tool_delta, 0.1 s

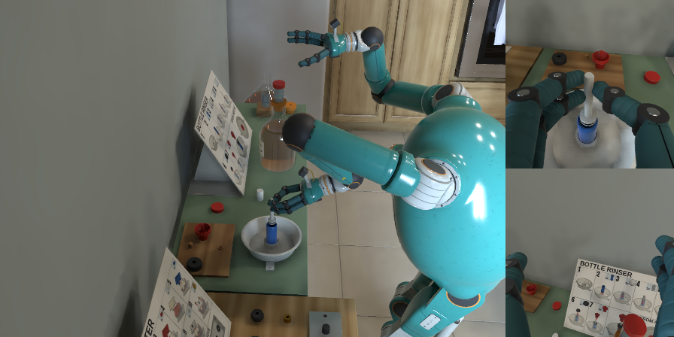R 129 778 1738, -98 7 -17, -18 -16 97, 126, tips 0 -75 146, 12 74 147, -12 74 147. L 52 1104 1402, -92 38 -3, -2 3 100, 5, tips 0 11 145, 12 -12 146, -12 -11 147. Base. Camera 1269, -1 57 82, 100 1 0

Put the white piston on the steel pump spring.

R500500500 L496501502500502500495t500495498i500504499m500504498 B500500500
